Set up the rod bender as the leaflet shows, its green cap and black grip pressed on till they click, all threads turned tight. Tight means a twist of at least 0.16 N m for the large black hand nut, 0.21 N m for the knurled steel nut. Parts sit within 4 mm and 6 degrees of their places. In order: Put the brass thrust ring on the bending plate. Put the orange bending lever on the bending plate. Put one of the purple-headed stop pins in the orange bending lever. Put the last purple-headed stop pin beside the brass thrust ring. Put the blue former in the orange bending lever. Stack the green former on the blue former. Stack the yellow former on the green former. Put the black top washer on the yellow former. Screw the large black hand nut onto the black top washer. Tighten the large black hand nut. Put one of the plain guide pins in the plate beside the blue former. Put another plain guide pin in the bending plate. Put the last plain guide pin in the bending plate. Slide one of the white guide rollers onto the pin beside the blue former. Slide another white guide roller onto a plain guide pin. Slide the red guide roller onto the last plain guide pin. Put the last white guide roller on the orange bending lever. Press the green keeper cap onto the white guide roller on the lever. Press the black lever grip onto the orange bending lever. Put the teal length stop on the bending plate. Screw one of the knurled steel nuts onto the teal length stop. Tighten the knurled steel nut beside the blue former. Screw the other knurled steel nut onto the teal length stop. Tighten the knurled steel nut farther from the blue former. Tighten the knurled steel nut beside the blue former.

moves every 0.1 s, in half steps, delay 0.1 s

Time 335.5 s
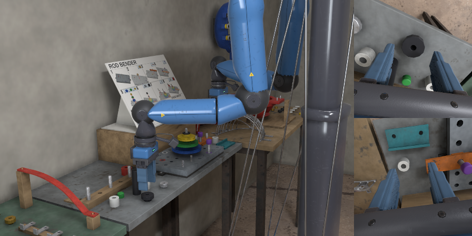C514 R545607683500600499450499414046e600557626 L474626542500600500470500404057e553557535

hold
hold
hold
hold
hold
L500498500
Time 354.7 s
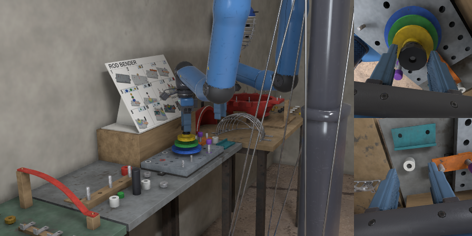C514 R545607684500600500449500414046e600557627 L506607637501600500466500594048e532554561

L500500500498394499500
L500500500498394499500
L500500500498394499500
L500500500500394500500
L500498500499394502500
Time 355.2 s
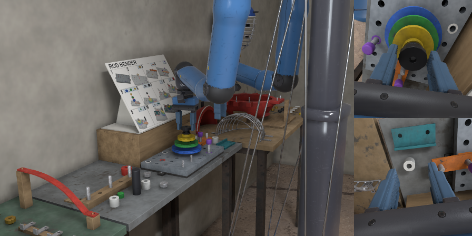C514 R545607684500600500449500414046e600557627 L506607637501600500402501520048e532554561

L501498498498394499500
L501500498500392500500
L500500500500392500500
L500500500500394500500
L500500500498394499500
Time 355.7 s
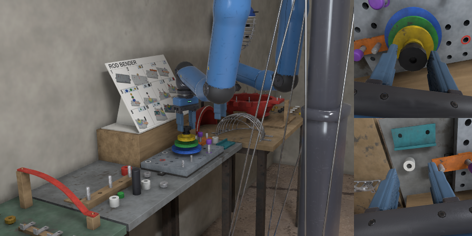C514 R545607684500600500449500414046e600557627 L506607637500600500433500426048e532554561

L500500500498394499500
L500498500500394500500
L500498500500394500500
L500500500500392500500
L500500500500392500500
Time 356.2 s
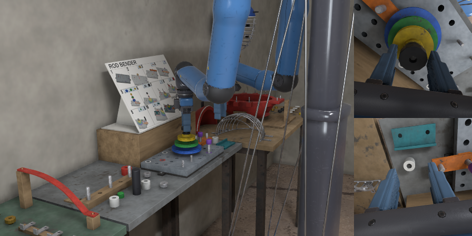C514 R545607684500600500449500414046e600557627 L506607637501600500528500404048e531553561

L501500498500394500500
L501500498500394500500
L500500500498394499500
L500498500498394499500
L500498500499418502500
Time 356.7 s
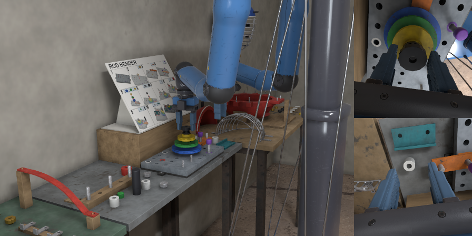C514 R545607684500600500449500414046e600557627 L506607637501600500597499475048e531553561

L500500500499462502500
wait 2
L500498500500500500460
L500498500500500500460
L500500500500500500460
hold
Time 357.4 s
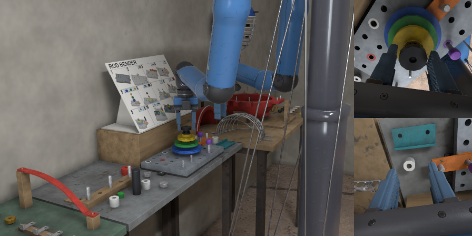C514 R545607684500600500449500414046e600557627 L506607637500600500600500502048e531553561

hold
L500498500500500500490
L500498500503526499490
L500498500503570499490
L500498500500598500500
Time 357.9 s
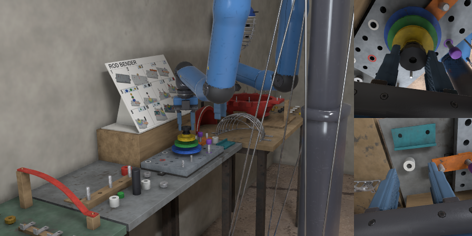C514 R545607684500600500449500414046e600557627 L506607637500600500599500486040e532554561

L500498500500604500500
L500498500500606500500
L500498500500606500500
L500498500501606498500
L500498500501606498500
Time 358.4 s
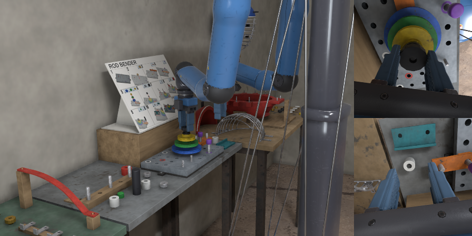C514 R545607684500600500449500414046e600557627 L506607637500600500541500409040e532553561

L500498500502606501500
L500498500501608498500
L500498500501608498500
L500498500502606501500
L500498500503606499500
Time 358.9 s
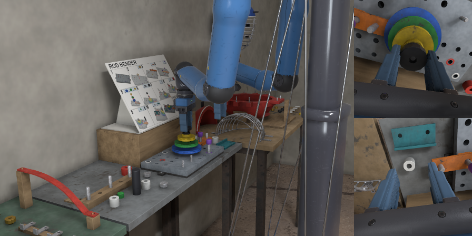C514 R545607684500600500449500414046e600557627 L506607637500600499443500418040e532553561

L500498500503606499500
L500498500503606499500
L500498500501608498500
L500498500501608498500
L500498500501606498500
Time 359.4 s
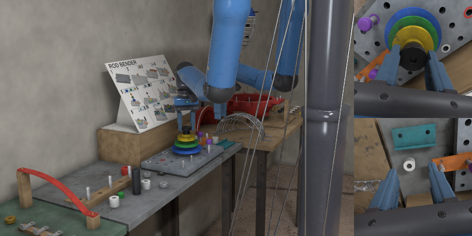C514 R545607684500600500449500414046e600557627 L506607637500600499400500507040e532553561

L500498500501606498500
L500498500501606498500
L500498500501606498500
L500498500501606498500
L500498500499606497500
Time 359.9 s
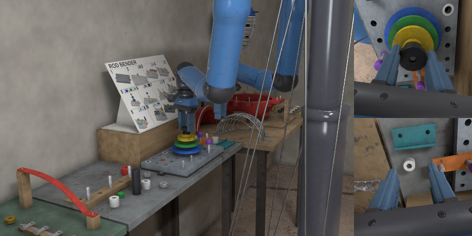C514 R545607684500600500449500414046e600557627 L506607637500600500454500589040e532554561

L500496500499608497500
L500496500501608498500
L500496500500606500500
L500496500500606500500
L500496500500606500500
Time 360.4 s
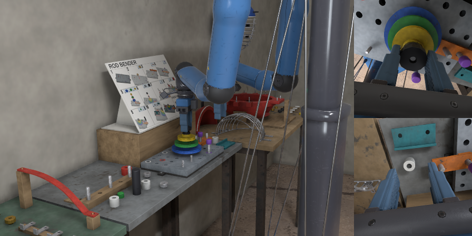C514 R545607684500600500449500414046e600557627 L506607637500600500552500585040e532554561

L500496500500582500500
L500496500500538500500
hold
hold
L500496500500500500510
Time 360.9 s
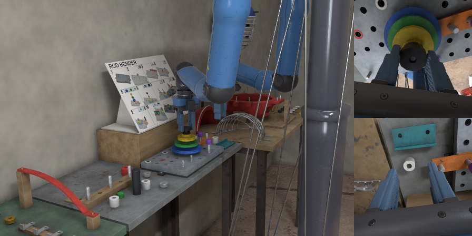C514 R545607684500600500449500414046e600557627 L506607637500600500586500552040e532554561

L500496500500500500508
hold
hold
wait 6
L501502498500492500500
L501500498500454500500
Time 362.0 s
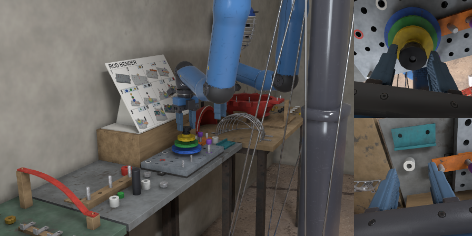C514 R545607684500600500449500414046e600557627 L506607637500600500585500553048e532553561

L501500498498414499500
L500500500498398499500
L500500500500396500500
L500500500500394500500
L500500500500392500500
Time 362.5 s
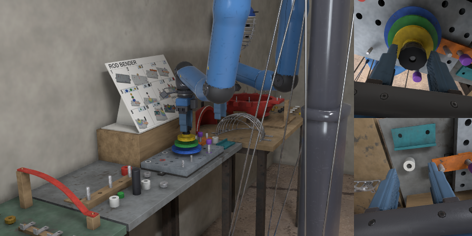C514 R545607684500600500449500414046e600557627 L506607637501600500517500599048e532554561

L500498500500392500500
L501498498498394499500
L501500498498394499500
L500500500499394502500
L500500500499394502500
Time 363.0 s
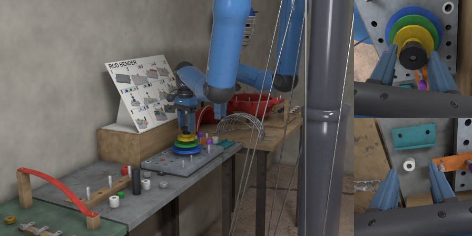C514 R545607684500600500449500414046e600557627 L506607637500600500424500565048e532554561

L500500500500394500500
L500500500501394498500
L500498500498392499500
L500498500498394499500
L500500500500394500500
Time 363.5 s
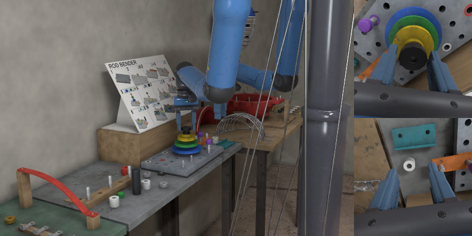C514 R545607684500600500449500414046e600557627 L506607637500600500405500469048e531553561

L500500500500394500500
L500500500500394500500
L501500498500394500500
L501500498500394500500
L500498500500394500500
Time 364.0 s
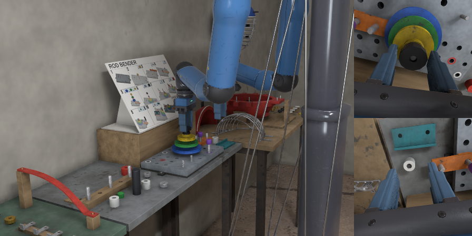C514 R545607684500600500449500414046e600557627 L507607637500600500478500403048e532554561

L500498500498394499500
L500500500498392499500
L500500500500394500500
L500498500500394500500
L500500500500394500500
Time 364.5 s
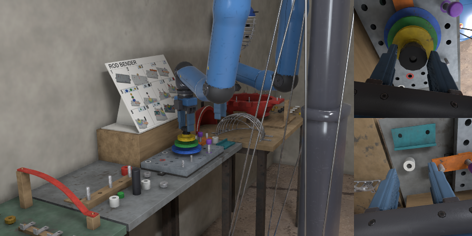C514 R545607684500600500449500414046e600557627 L506607637501600500572500430048e531553561

L500500500500394500500
L501500498500400500500
L500500500500438500500
L500500500
hold
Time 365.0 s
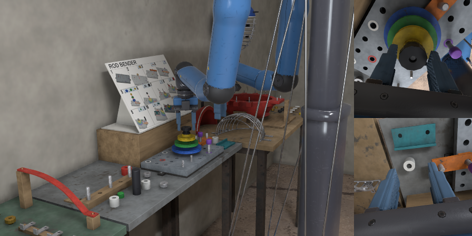C514 R545607684500600500449500414046e600557627 L506607637501600501600499502048e532554561

L500498500500500500460
L500498500500500500460
L500500500500500500460
L501500498500500500460
L500500500500500500490
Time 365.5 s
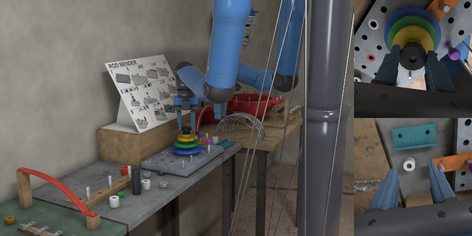C514 R545607684500600500449500414046e600557627 L506607637501600501600499502040e532554561

L500500500500500500490
L500500500500508500490
L500500500500546500500
L500500500500586500500
L500500500500604500500
L498500499500608500500
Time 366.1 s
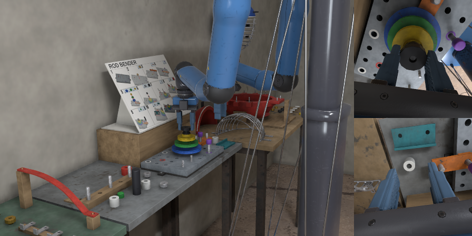C514 R545607684500600500449500414046e600557627 L507607637501600500591499458040e531553561

L498500499502608501500
L498500499502606501500
L500500500502606501500
L500500500502608501500
L500500500502608501500
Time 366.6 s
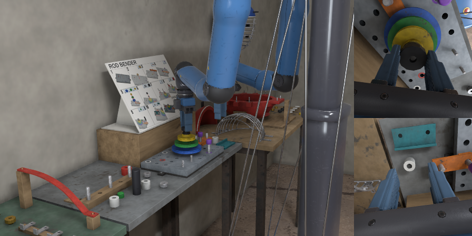C514 R545607684500600500449500414046e600557627 L507607637501600499510499401040e531553561

L500500500503608499500
L500500500503608499500
L500500500503608499500
L500498500503606499500
L500498500503606499500
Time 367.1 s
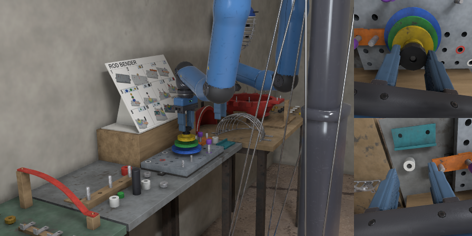C514 R545607684500600500449500414046e600557627 L507607637500600499419500441040e532553561

L500498500501608498500
L500498500501608498500
L500498500501608498500
L500498500501608498500
L500498500501608498500
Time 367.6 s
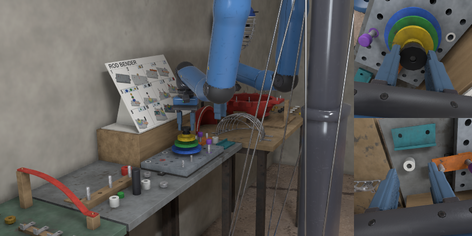C514 R545607684500600500449500414046e600557627 L506607637499600500408499539040e532554561

L500498500499608497500
L500498500499606497500
L500498500499606497500
L500498500499608497500
L500498500499608497500
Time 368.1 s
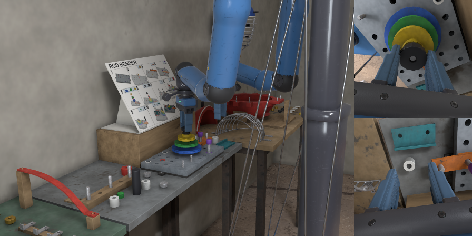C514 R545607684500600500449500414046e600557627 L506607637500600500486500599040e532554561

L500498500498608499500
L500498500500600500500
L500498500500564500500
L501498498500526500490
L501498498500510500490
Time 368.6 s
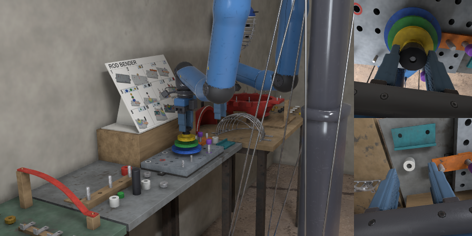C514 R545607684500600500449500414046e600557627 L506607637500600500559500581041e532554561

L501498498500508500490
hold
hold
hold
hold
hold
L501498498500506500512
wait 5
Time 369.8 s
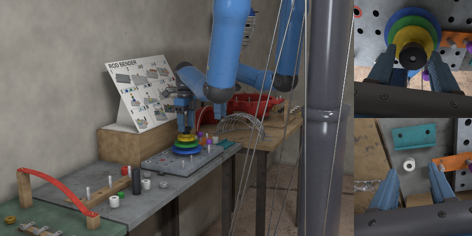C514 R545607684500600500449500414046e600557627 L506607637500600500560500580052e532554561

L500492500
L500480500
L500474500500494500500
L499478497498482499500
L498482496499472497476
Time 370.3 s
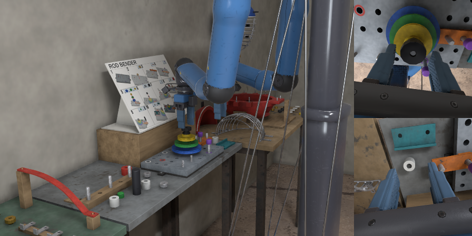C514 R545607684500600500449500414046e600557627 L506602637501600500556500583052e531553561

L494484494499468497500
L491488489498466496500
L487490484498464496500
L484492480499464497500
L482496476499464497500
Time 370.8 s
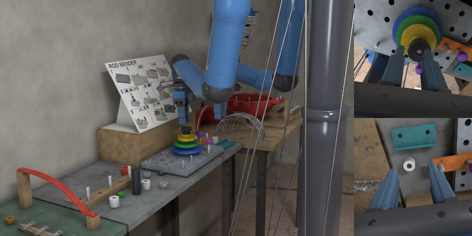C514 R545607684500600500449500414046e600557627 L503599633504600500525499597028e530554560

L479498474498464496500
L476498472499464497500
L472502467499466497500
L469504463499466497500
L466506461499464497500
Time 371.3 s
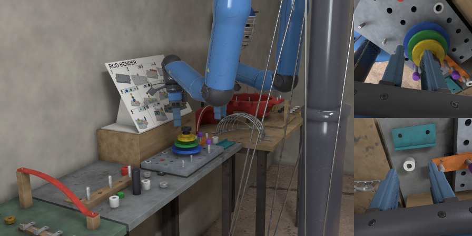C514 R545607684500600500449500414046e600557627 L496599624507600501491499600028e530555555

L461508457499464497500
L457512452501464498500
L455514448501466498500
L457514450499466497500
L459514453501464498500
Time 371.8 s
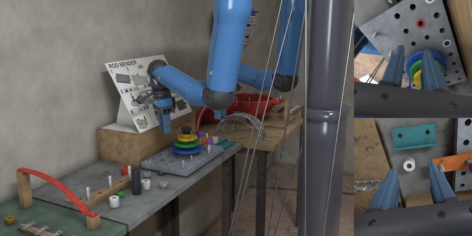C514 R545607684500600500449500414046e600557627 L484603611509599505457500590028e530556548

L459516453501464498500
L453516447501466498500
L448518444502466497500
L448520444502464497500
L453518447501464498500
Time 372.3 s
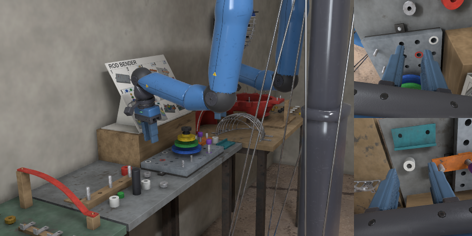C514 R545607684500600500449500414046e600557627 L471608596510599510429500570028e530557543

L457516450500464500500
L461516455501464498500
L465516462503466499500
L469514467503466499500
L474512471501464498500
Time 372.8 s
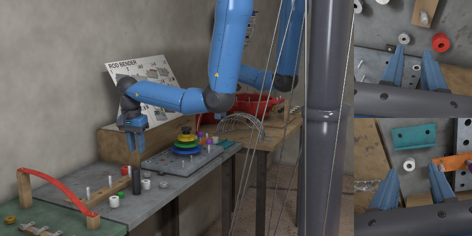C514 R545607684500600500449500414046e600557627 L461612584507599515409500542028e529557541

L478510476501464498500
L479510481502464501500
L486510486502466501500
L491508492503470499500
L493504496503474499500
